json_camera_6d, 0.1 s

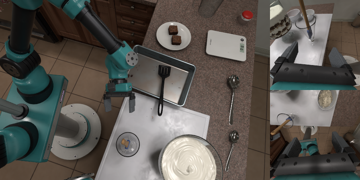R -69 300 397, -1 35 94, -10 93 -35, 94. L -62 75 679, 4 100 8, -94 1 33, 94. Camera 812, 1 -35 -94
{"right": {"position": [-0.069, 0.300, 0.397], "rotation": [0.995, 0.097, -0.024, -0.099, 0.932, -0.348], "gripper": 0.094}, "left": {"position": [-0.062, 0.075, 0.679], "rotation": [-0.331, 0.085, -0.940, -0.943, 0.011, 0.333], "gripper": 0.094}}

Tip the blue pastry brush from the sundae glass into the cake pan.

{"right": {"position": [-0.069, 0.300, 0.397], "rotation": [0.995, 0.097, -0.024, -0.099, 0.932, -0.348], "gripper": 0.094}, "left": {"position": [-0.065, 0.094, 0.685], "rotation": [-0.234, 0.019, -0.972, -0.965, 0.121, 0.235], "gripper": 0.094}}
